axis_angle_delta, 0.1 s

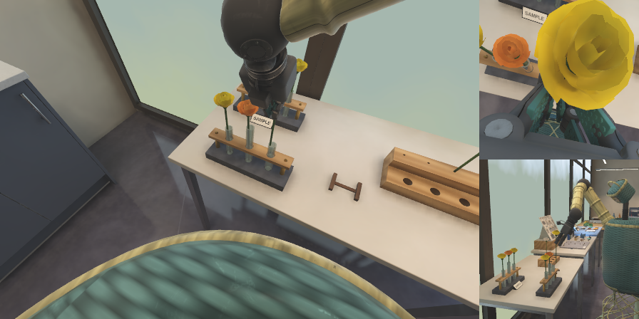R 499 115 311, 50 -4 -86, -8 -100 0, 5. Camera 119 31 602, 57 25 -79, 41 -91 0

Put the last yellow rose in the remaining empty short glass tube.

position: 1.6 -0.5 -0.6; rotation: 0.99 0.14 -0.05 0.9; gripper: 0.7
